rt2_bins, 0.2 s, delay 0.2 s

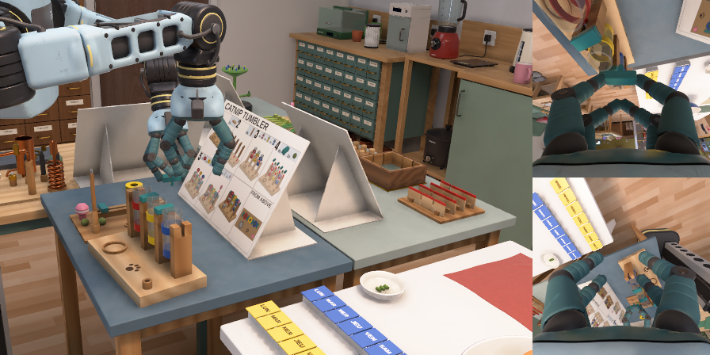R 404 -339 331, 0 1 -100, -100 4 0, 45, tips 18 -31 131, 19 30 131, -19 31 131, -19 -30 131. L 363 -76 215, 8 -44 -90, 99 11 3, 33, tips 19 23 130, 19 -25 131, -19 -5 125, -19 5 125. Base. Camera 361 -1252 661, 16 92 -36, 99 -16 4

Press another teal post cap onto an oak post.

0 128 128 128 128 128 128 151 128 128 128 128 128 128 128 128 128 128 128 128 132 103 120 121 129 148 214 128 128 128 128 128 128 128 128 128 128 128 128 128 128 128
